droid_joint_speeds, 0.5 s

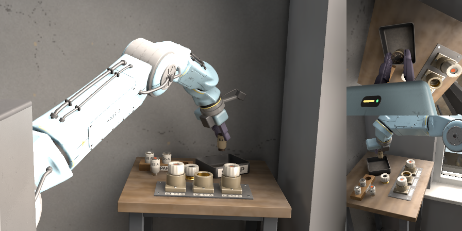R joints 36 58 22 51 -58 61 -149, 717 -398 117, 28 -42 -87, -82 -57 1, 25. Torso joints 521. Camera -555 -280 414, 98 3 -19, 3 -100 2

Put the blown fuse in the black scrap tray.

[-0.03, 0.12, 0.00, -0.17, 0.00, 0.03, -0.07, 1.00, 0.000]
